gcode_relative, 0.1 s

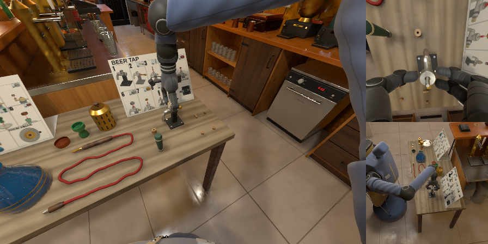R 664 78 116, 0 0 -100, 93 36 0, 35, tips 0 -30 159, 15 28 160, -15 29 160. Head 2 45. Camera 137 1 538, 71 3 -71, 4 -100 0

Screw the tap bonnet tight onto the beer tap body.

G91 G1 X0.0 Y0.0 Z0.0 A-0.2 B0.0 C7.6 S34.2
M100 (middle) 0.0 -1.4 0.0
